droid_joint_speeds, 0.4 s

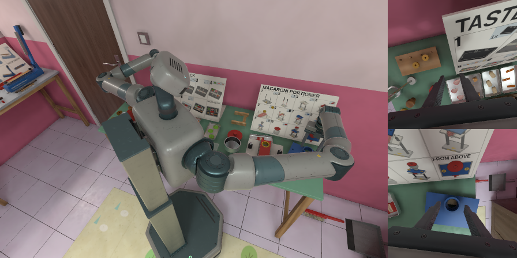R joints 82 31 -91 66 -94 82 15, 754 -255 58, 0 0 -100, 34 -94 0, 69. L joints 114 111 -104 119 87 -100 37, 305 644 157, 0 -1 -100, 48 -88 1, 44. Torso joints 702. Base. Camera -127 -495 987, 34 60 -73, 83 -56 -7

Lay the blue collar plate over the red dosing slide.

[0.00, 0.00, 0.00, 0.00, 0.00, 0.00, 0.00, 0.46, -0.02, 0.06, -0.30, -0.69, -0.18, 0.39, -0.74, 0.66, 0.002, 0.000, 0.000, 0.000]
